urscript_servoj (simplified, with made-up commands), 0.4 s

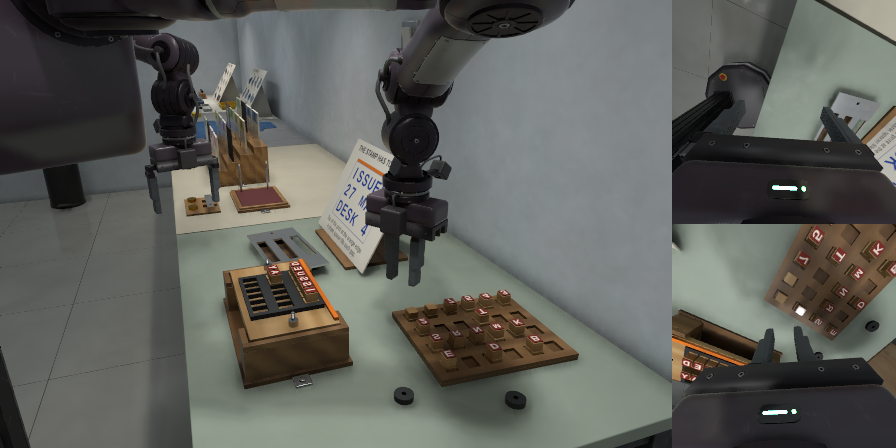R joints 90 51 -112 106 -69 -6 134, 433 -233 867, 0 0 -100, 17 -99 0, 28. L joints 90 69 -110 129 -74 -13 51, 330 256 891, 0 0 -100, 99 -13 0, 110. Torso joints 761. Base. Camera -87 -661 1203, 63 69 -36, 74 -67 -1
right: servoj([1.5768, 0.8968, -1.9533, 1.8558, -1.2050, -0.0981, 2.3437])
right: rq_move(191)
left: servoj([1.5661, 1.2002, -1.9178, 2.2576, -1.2939, -0.2244, 0.8965])
left: rq_move(0)
set_torso([0.761])
set_base([0.000, 0.000, 0.0000])

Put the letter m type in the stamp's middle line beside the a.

right: servoj([1.5764, 0.9284, -1.9641, 1.5776, -1.1816, 0.0013, 2.5522])
left: servoj([1.5863, 1.2071, -1.9059, 2.2724, -1.3174, -0.2036, 0.9085])
set_torso([0.752])
set_base([0.000, 0.000, 0.0003])
